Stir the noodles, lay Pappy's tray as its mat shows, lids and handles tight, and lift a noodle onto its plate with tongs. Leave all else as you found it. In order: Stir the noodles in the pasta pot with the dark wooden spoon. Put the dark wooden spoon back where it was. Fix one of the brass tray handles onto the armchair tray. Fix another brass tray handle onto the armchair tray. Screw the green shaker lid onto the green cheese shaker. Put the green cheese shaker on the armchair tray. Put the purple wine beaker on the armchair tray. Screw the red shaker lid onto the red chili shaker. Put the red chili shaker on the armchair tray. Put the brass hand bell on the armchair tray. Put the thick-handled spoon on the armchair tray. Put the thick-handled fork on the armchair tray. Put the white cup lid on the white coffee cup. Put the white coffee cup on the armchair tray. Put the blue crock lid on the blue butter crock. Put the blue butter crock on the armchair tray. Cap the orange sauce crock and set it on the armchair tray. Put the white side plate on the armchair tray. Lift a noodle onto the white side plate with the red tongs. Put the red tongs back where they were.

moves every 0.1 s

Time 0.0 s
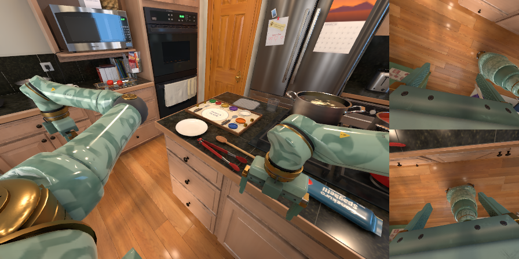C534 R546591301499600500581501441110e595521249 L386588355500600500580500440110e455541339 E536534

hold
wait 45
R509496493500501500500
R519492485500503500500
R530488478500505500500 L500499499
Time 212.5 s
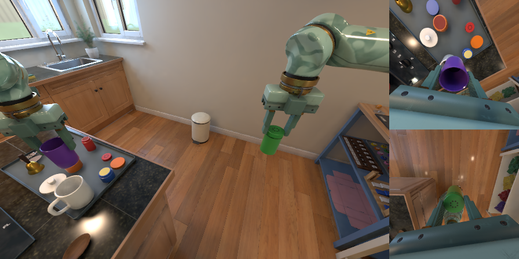C539 R556561325500600500598500482046e615511284 L405570317500600501596500527059e374515252 E490539

L520476457499507499500
L518479461499506499500
L513484470499505500500
L509489480499504500500
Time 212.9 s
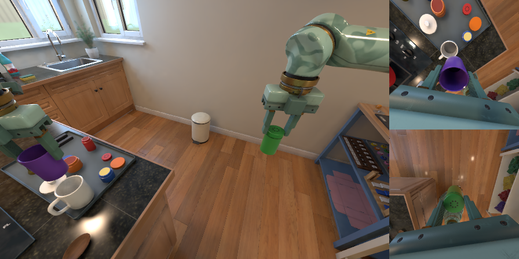C539 R556561325500600500598500482046e615511285 L411562302500600501598500518059e371511242 E490539

L505495490
hold
hold
hold
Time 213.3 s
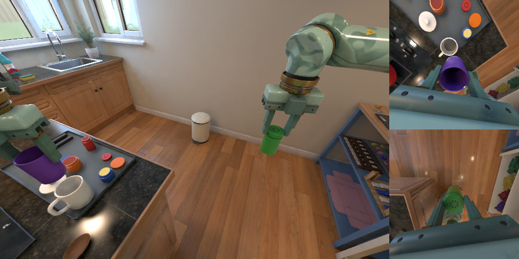C539 R556561325500600500598500482046e615511284 L412561301500600500598500517059e371511241 E490539

B499501499
B495503498
B488507497
B481511495
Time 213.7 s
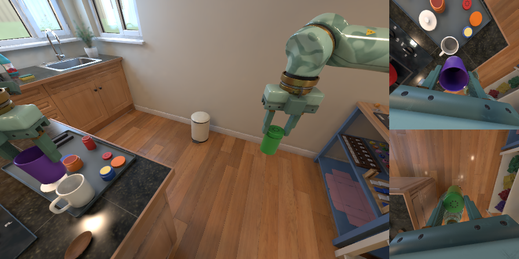C540 R556561325500600499598500482046e615511285 L412561301500600500598500517059e371511241 E490539

B474514492
B469518491
B464521489
B459524488
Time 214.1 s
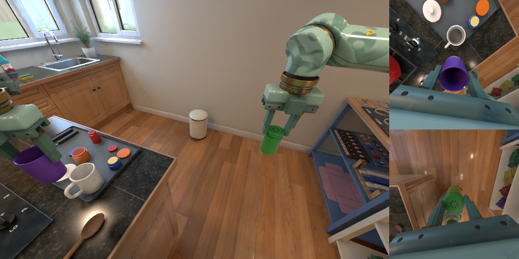C539 R556561325500600500598500482046e615511284 L412561301500600500598500517059e370511240 E490539

L499499498 B455526487
R500499498 B452528486
B450529485
B449529485
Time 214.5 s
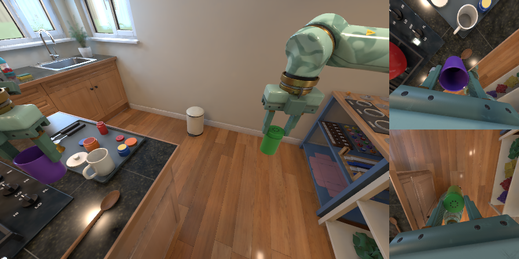C539 R556561325500600500598500482046e616511288 L412561301500600500598500517059e372511243 E490539

B449530485
B450530485
B452529485
B454527486
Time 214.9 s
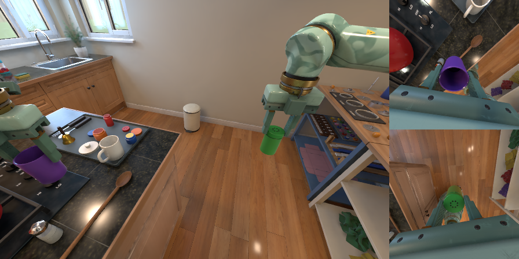C539 R556561325500600500598500482046e616511288 L412561301500600500598500517059e372511243 E490539

B458524488
B462522489
B467519490
B472516492
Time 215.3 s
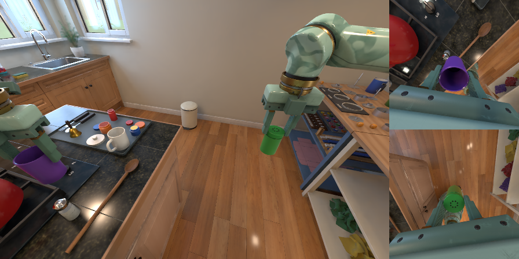C539 R556561325500600500598500482046e615511285 L412561301500600500598500517059e371511241 E490539

B478512494
B485509495
B492505497
B496502499
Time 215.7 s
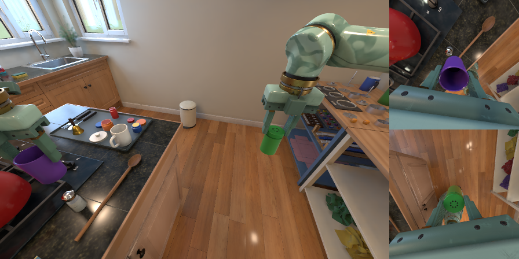C539 R556561325500600500598500482046e615511285 L412561301500600500598500517059e371511241 E490539

B493502500
B485506499
B476510498
B468513497
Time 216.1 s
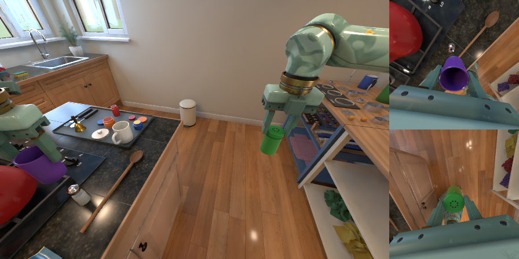C539 R556561325500600500598500482046e616511286 L412561301500600500598500517059e371511242 E490539

B462515496
B456518495
B450520495
B446522494
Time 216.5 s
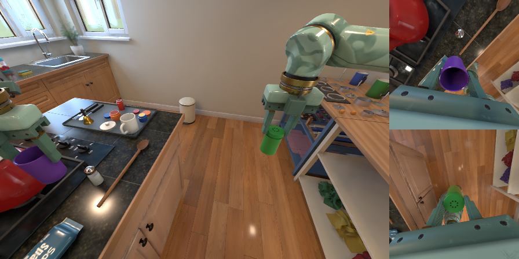C539 R556561325500600500598500482046e616511287 L412561301500600500598500517059e371511243 E490539

B444523494
B442524494
B441524494
B442524494
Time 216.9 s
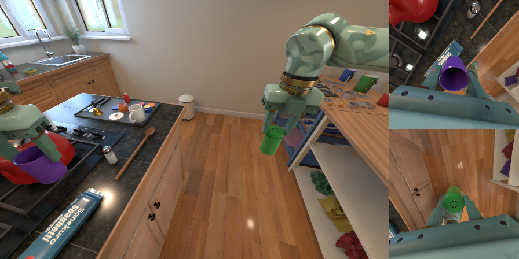C539 R556561325500600500598500482046e616511288 L412561301500600500598500517059e371511243 E490539

B444523495
B448522495
B452520495
B457517495
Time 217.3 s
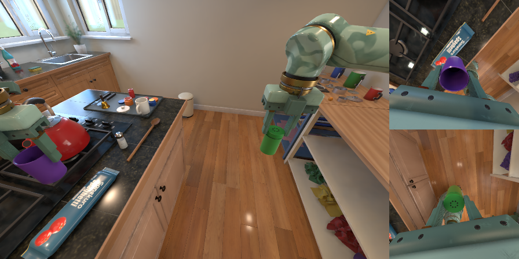C539 R556561325500600500598500482046e616511285 L412561301500600500598500517059e371511241 E490539

B463514496
B471512497
B479509498
B487506499
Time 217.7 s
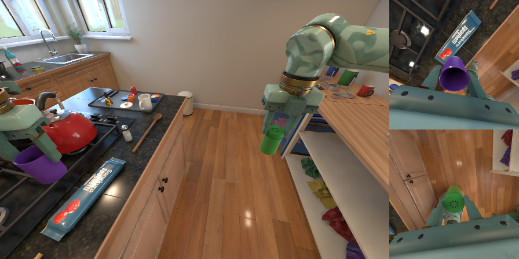C539 R556561325500600500598500482046e615511285 L412561301500600500598500517059e371511241 E490539

B494502500
B494502500
B488504500
B478508500
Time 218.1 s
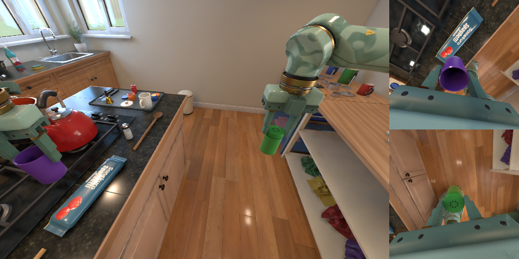C540 R556561325500600499598500482046e615511283 L412561301500600499598500517059e370511239 E490539

B470511500
B462514500
B455516500
B449518500
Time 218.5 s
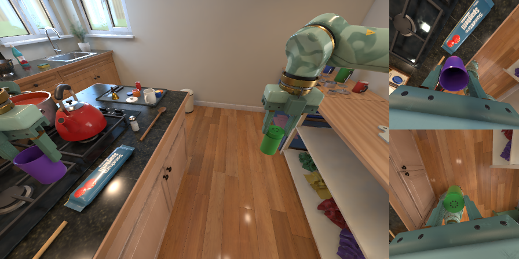C539 R556561325500600500598500482046e615511284 L412561301500600500598500517059e371511240 E490539

B445520500
B441521500
B439522501
B439522501
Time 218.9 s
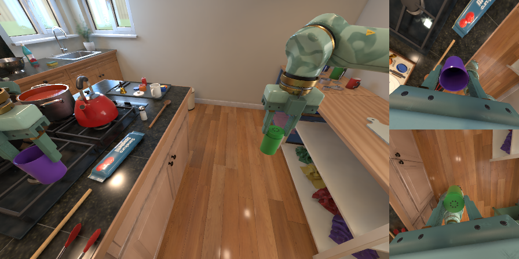C539 R556561325500600500598500482046e616511288 L412561301500600500598500517059e371511244 E490539

B439522500
B441522500
B444521500
B449518500
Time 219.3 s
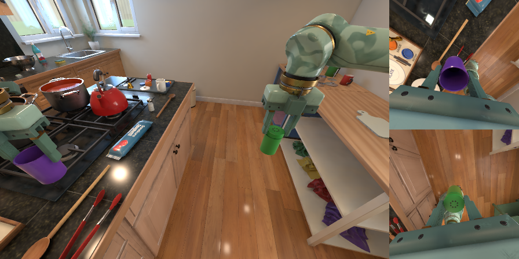C539 R556561325500600500598500482046e616511288 L412561301500600500598500517059e371511244 E490539

B454516500
B460514500
B468512500
B476509500
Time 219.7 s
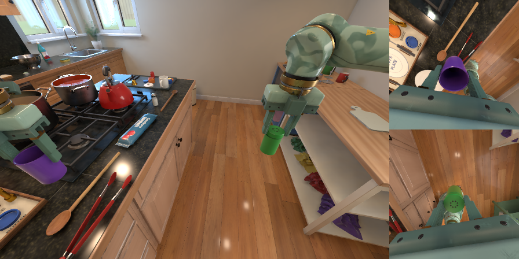C539 R556561325500600500598500482046e616511286 L412561301500600500598500517059e371511243 E490539

B485506500
hold
B494502498
B486503495
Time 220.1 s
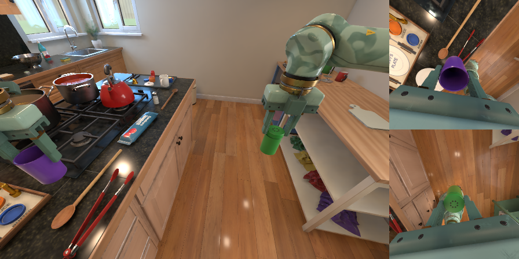C539 R556561325500600500598500482046e615511284 L412561301500600500598500517059e371511240 E490539

B475506491
B465510488
B456513485
B448515482
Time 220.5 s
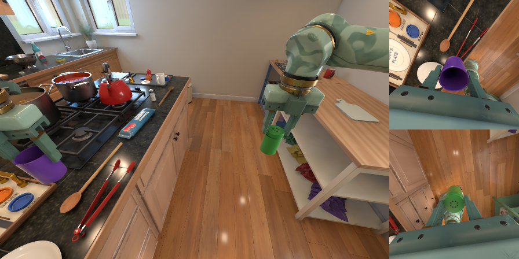C539 R556561325500600500598500482046e615511284 L412561301500600500598500517059e371511241 E490539

B442516480
B438518478
B435519477
B433519476
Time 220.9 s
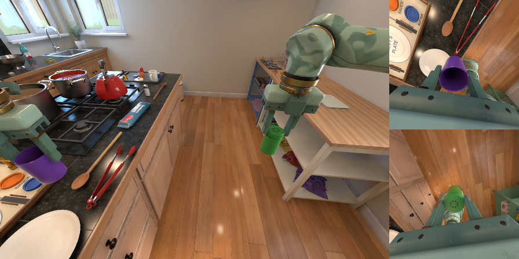C539 R556561325500600500598500482046e615511289 L412561301500600500598500517059e371511243 E490539

B433519477
B436519478
B439518479
B445516480
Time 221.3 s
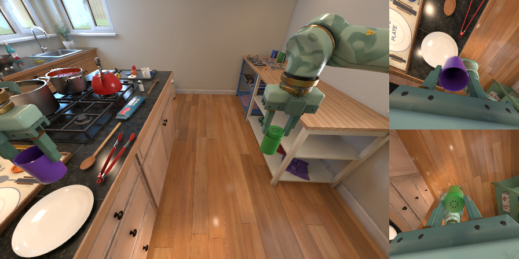C539 R556561325500600500598500482046e615511289 L412561301500600500598500517059e371511243 E490539

B452513483
B461511486
B470508489
B480505493
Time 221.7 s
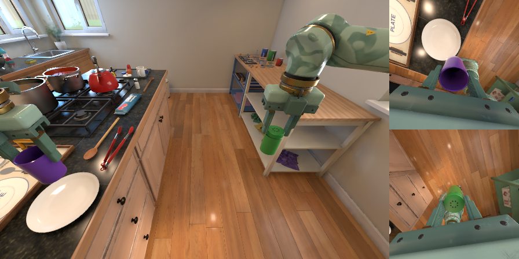C539 R556561325500600500598500482046e615511287 L412561301500600500598500517059e371511242 E490539

B490503497
hold
hold
hold
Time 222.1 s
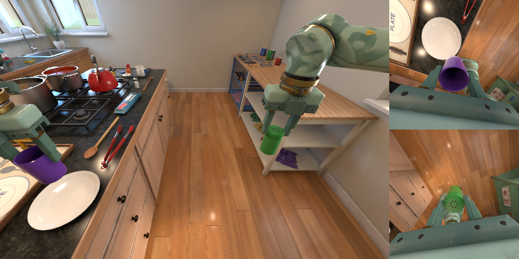C539 R556561325500600500598500482046e616511284 L412561301500600500598500517059e371511240 E490539

hold
hold
hold
hold
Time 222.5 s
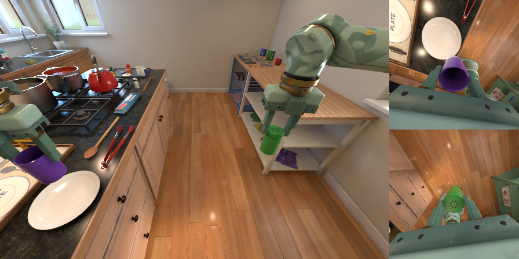C539 R556561325500600500598500482046e615511285 L412561301500600500598500517059e371511241 E490539

hold
hold
B499502499
B498504499
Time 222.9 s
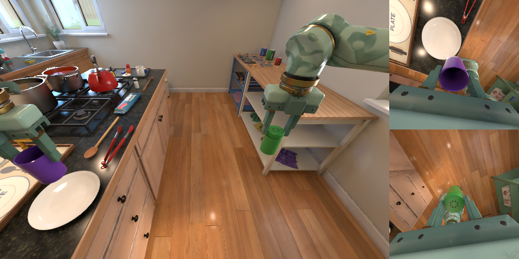C539 R556561325500600500598500482046e615511285 L412561301500600500598500517059e371511240 E490539

B497505498
B496505498
B495506498
B495507498
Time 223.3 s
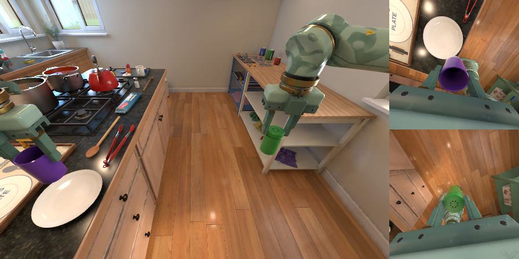C539 R556561325500600500598500482046e615511285 L412561301500600500598500517059e371511241 E490539

B494508497
B494509497
B494509497
B494509497
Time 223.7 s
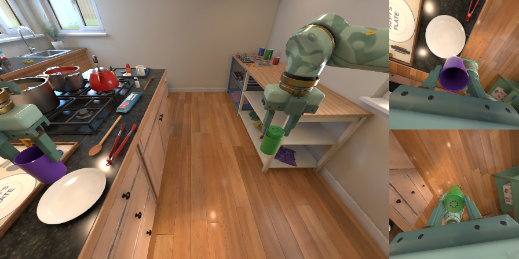C539 R556561325500600500598500482046e616511285 L412561301500600500598500517059e371511241 E490539

B494508497
B494508497
B495508497
B495508497
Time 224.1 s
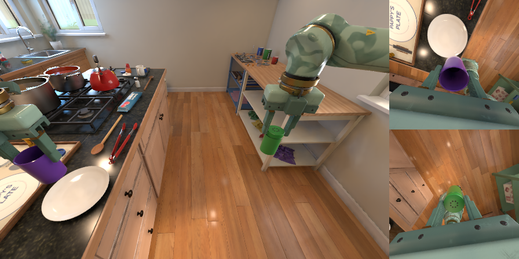C539 R556561325500600500598500482046e616511285 L412561301500600500598500517059e371511241 E490539

B496506498
B496505498
B497504499
B498503499
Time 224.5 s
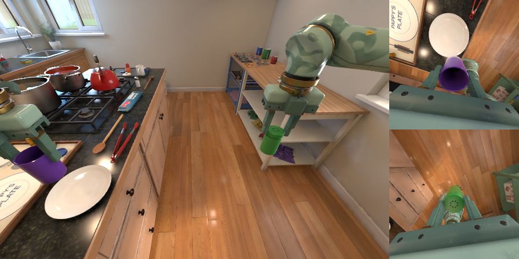C539 R556561325500600500598500482046e615511285 L412561301500600500598500517059e371511241 E490539

hold
B499502499
B496506498
B491513496
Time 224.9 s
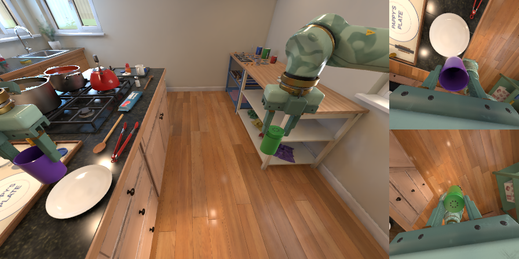C540 R556561325500600499598500482046e615511285 L412561301500600500598500517059e371511240 E490539

B486520493
B482526491
B479531489
B476535488
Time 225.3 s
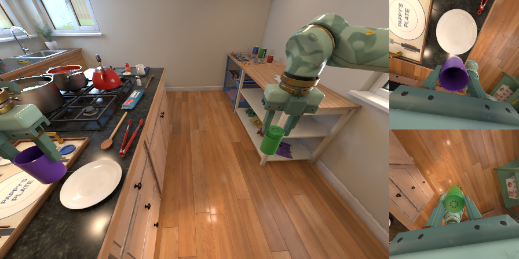C539 R556561325500600500598500482046e616511286 L412561301500600500598500517059e372511241 E490539

B474538487
B474540486
B474540486
B475538487
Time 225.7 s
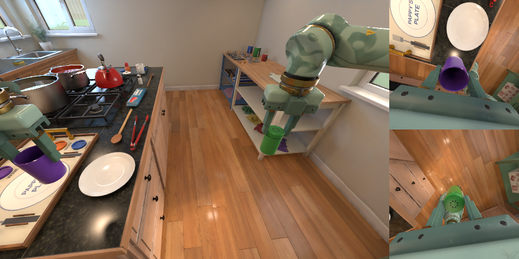C539 R556561325500600500598500482046e617511287 L412561301500600500598500517059e373511242 E490539

B476534488
B479530489
B483525491
B487519494
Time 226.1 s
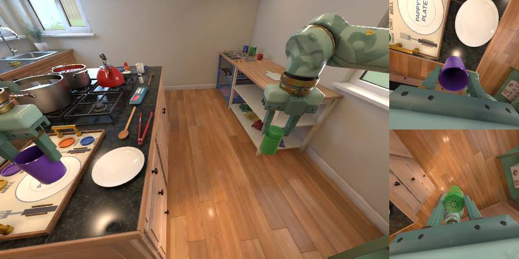C539 R556561325500600500598500482046e616511286 L412561301500600500598500517059e372511242 E490539

B492512496
hold
B500502499
B500502500
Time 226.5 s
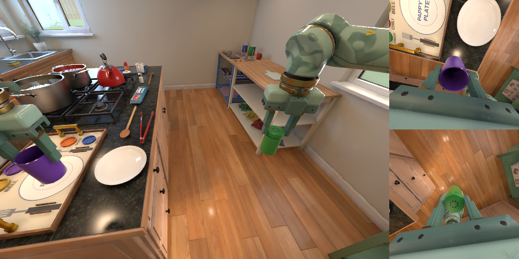C539 R556561325500600500598500482046e615511284 L412561301500600500598500517059e370511240 E490539

B500504499
B500505499
B500507498
B500508498
